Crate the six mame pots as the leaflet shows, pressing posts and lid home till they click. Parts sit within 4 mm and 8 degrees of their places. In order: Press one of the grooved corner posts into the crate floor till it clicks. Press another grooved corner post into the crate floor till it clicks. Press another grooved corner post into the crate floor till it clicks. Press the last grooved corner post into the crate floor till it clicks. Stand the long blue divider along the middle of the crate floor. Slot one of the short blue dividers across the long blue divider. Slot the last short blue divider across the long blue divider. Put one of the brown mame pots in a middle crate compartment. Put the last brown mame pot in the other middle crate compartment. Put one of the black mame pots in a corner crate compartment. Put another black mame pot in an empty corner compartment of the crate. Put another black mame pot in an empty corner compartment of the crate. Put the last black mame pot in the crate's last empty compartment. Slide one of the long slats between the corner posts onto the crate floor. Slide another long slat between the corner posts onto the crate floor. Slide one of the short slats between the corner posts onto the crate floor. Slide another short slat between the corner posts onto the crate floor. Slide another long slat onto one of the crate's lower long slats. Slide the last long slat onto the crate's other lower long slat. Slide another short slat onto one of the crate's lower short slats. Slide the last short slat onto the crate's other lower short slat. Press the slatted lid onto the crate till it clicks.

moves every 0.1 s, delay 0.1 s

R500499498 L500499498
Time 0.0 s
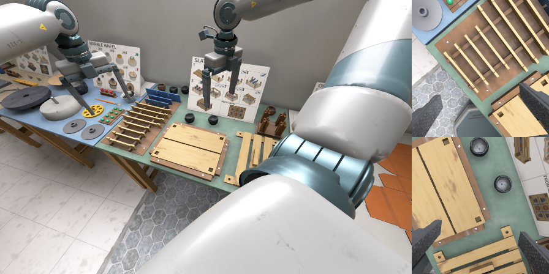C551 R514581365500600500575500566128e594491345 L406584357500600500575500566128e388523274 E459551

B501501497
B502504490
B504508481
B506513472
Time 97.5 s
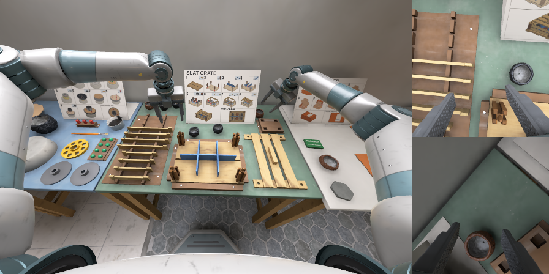C549 R594627423486592537551539423069e625564315 L457607372492598519598504521084e387531323 E500549

R495499494496521510500 L455499557509490502500
R494499494496522510500 L455499557509491502500
R495499494496522510500 L455501557508491503500
R495499494496522510500 L454502556508491503500
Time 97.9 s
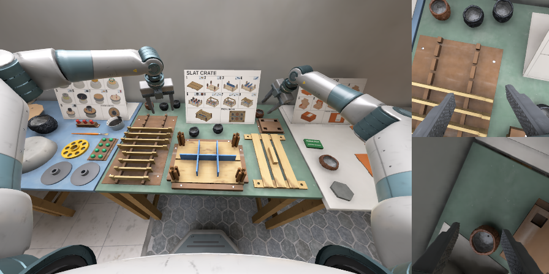C549 R592627422485592537526540412069e626564315 L443607391487596526595504532084e384532321 E500549

R495499494497521510500 L455504556509490503500
R494499494496521510500 L455506556509491503500
R494499494496522510500 L455509556509491503500
R494498494496522510500 L456513555509491502500
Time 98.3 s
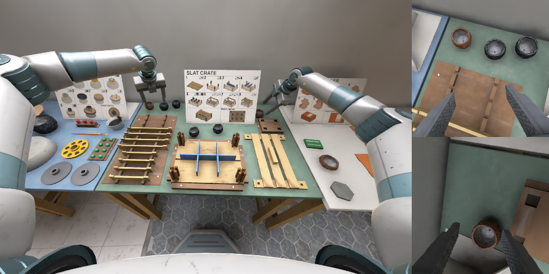C549 R591627420484592537499537407069e627565313 L428609409481593532590504542084e385535322 E500549

R495499494496522509500 L457518554509491502500
R495499494496521509500 L459524552509491502500
R494500494496521510500 L463531546508492502500
R495500494496522510500 L470538538507494502500
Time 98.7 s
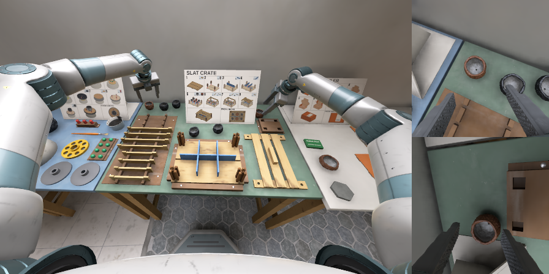C549 R589627419483591537473531409069e628566313 L414615427476589538585501552084e390541325 E500549

R495501494497521510500 L479539527505496502500
R495500494497520509500 L488535516504498502500
R496501495497517508500 L495525508503499501500
R497501496498513506500 L499514502
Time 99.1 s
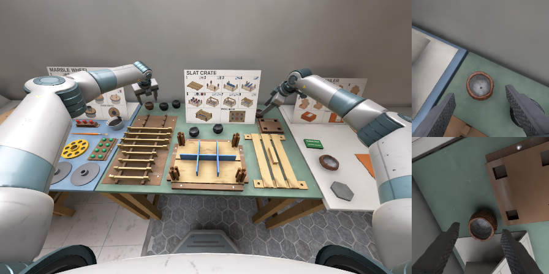C549 R587628417482591537449524417069e629567311 L406627436472587540583501556084e397550329 E500549

R497501497498509504500
hold
hold
L500500499
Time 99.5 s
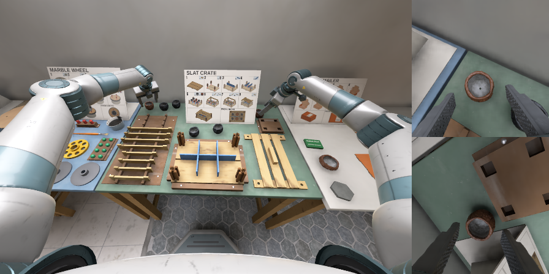C549 R587628416482591537440519423069e629568311 L406630437472587541583500556084e398553329 E500549

hold
R500499498
L500499498
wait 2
R500499498
hold
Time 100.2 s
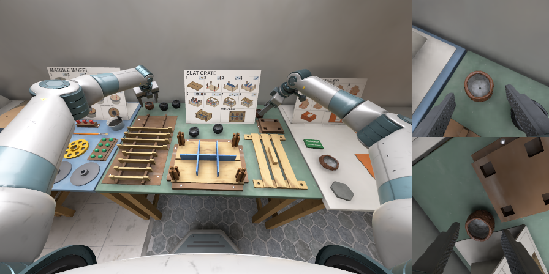C549 R587628416482591537440519423069e629568311 L406630436472587541583500556084e398553329 E500549

hold
R500499499
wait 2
R498506502
R496513505501500501500
R494521508
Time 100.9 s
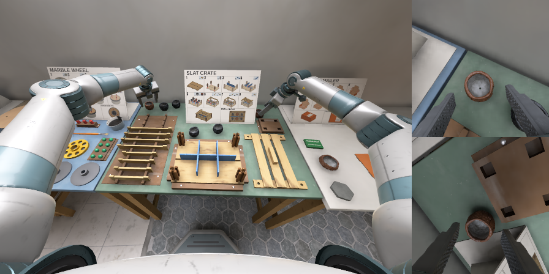C549 R587629417481591537440519423069e629568311 L406630437472587541583500556084e398553329 E500549

R494524510
R494522509
R495517508
R497510504
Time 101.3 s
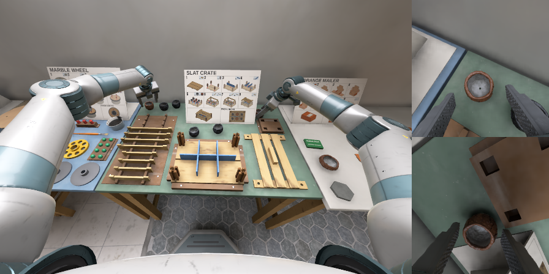C549 R585637420480591537439519423069e625572313 L406630436472587541583500556084e398553329 E500549

hold
hold
R500499499
R500499499500500500460
R500499499500500500460
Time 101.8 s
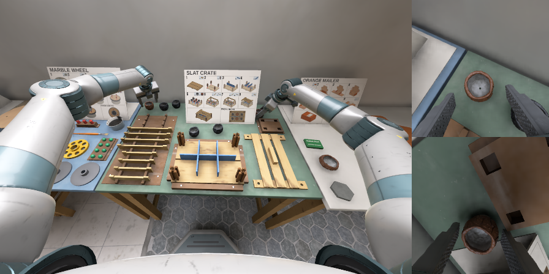C549 R584639421481591538439519423069e624573314 L406630436472587541583500556084e398553329 E500549

R500499499500500500460
R500499499500500500490
R500499499501500500490
R500499499501500500490
hold
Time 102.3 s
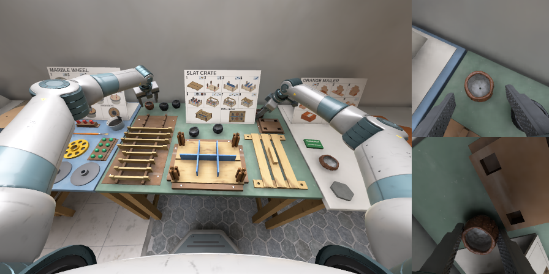C549 R585639421481591538440519423056e624573314 L406630436472587541583500556084e398553329 E500549

R500499499500500500500
hold
hold
hold
hold
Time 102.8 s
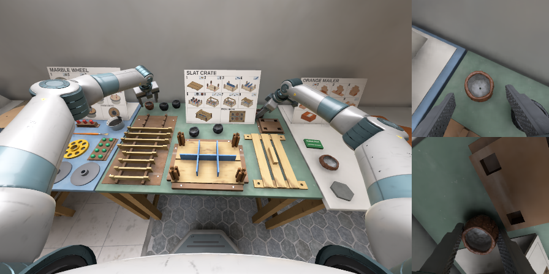C549 R585639421480590538439519423056e624573314 L406630436472587541583500556084e398553329 E500549

hold
hold
R499499500
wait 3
R502487498
R503475496
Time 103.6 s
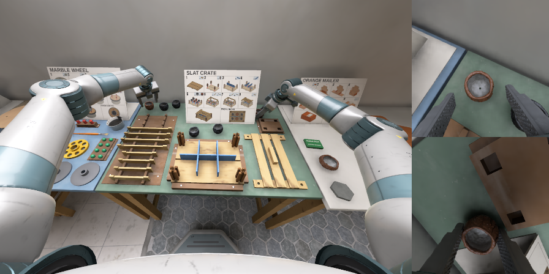C549 R584639421480591538439519423056e624573314 L406630437472587541583500556084e398553329 E500549

R504458486
R502448475
R501442465
R497442459
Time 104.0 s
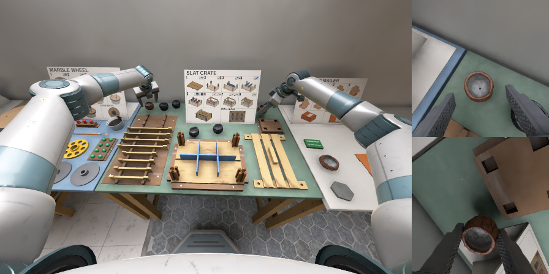C549 R586627416481590539439520423056e628569311 L406630436472587541583500556084e398553329 E500549

R485451454499500500500
R472461450
R460473447
R454480446499501500500
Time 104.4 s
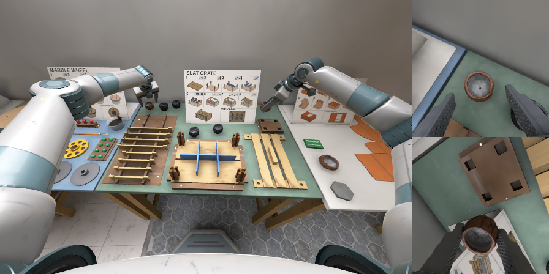C549 R581612402481590539439520423056e637562305 L406630437472587541583500556084e398553329 E500549

R450486446e503494498
R448489447
R447491447499501501500
R447491447
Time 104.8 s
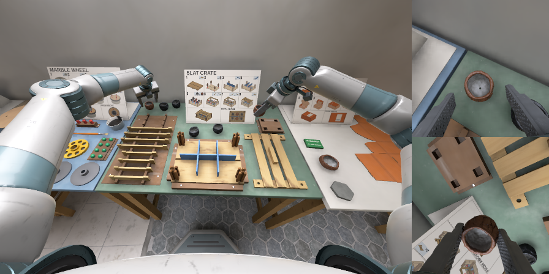C549 R565607386482590539438520424056e639560302 L406630437472587541583500556084e398553329 E500549

R446491447499501500500
R447491447
R447492447499501500500
R447492448
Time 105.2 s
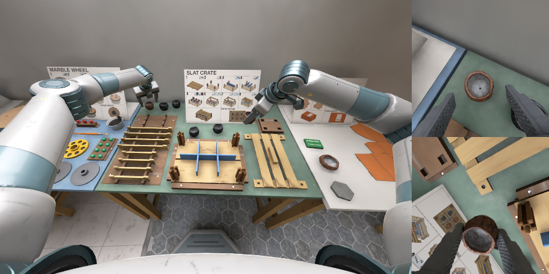C549 R548604369482590539437520425056e636559306 L406629437472587541583500556084e398553329 E500549

R447491448499501500500
R447491448e460495533
R447491447500501500500e454493535
R447492447500501500500
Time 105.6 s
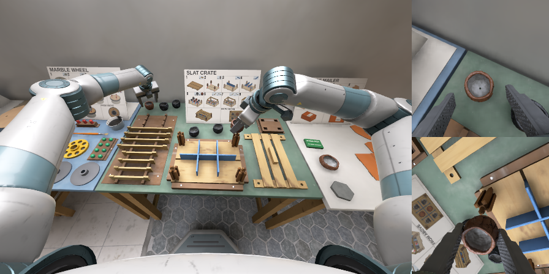C549 R531601352483591539436520426056e626559315 L406630437472587541583500556084e398553329 E500549

R448495447
R449499448499501500500e437496535
R450510450499501500500e436490532 Le506500502
R453520453e437496527
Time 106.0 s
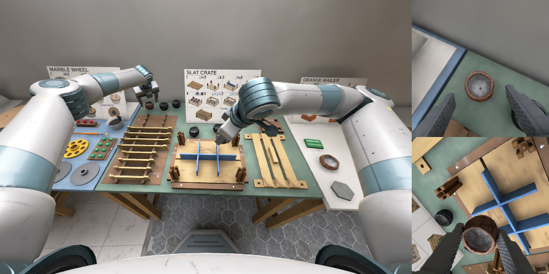C549 R514600336483591539435520427056e609556327 L406629437472587541583500556084e398553329 E500549

R463534462500501500500e446514518
R474544471e461521510
R485543483e482516505
R494534491e493512500
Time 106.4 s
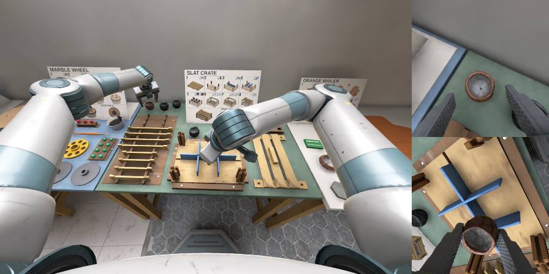C549 R503612324484591539434520427056e590558334 L407630437472587541583500556084e399552329 E500549

R498520495e500507499
hold
R501503498
hold
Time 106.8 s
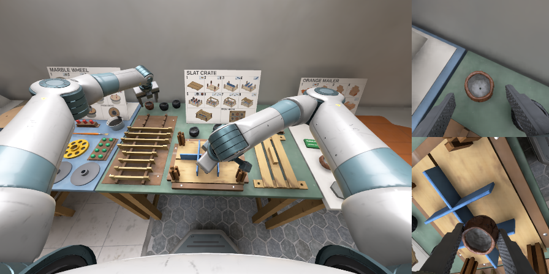C549 R501619323484591539434520427056e587561334 L407630437472587541583500556084e398552329 E500549

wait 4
R501499499
hold
hold
R501505499
R502511499
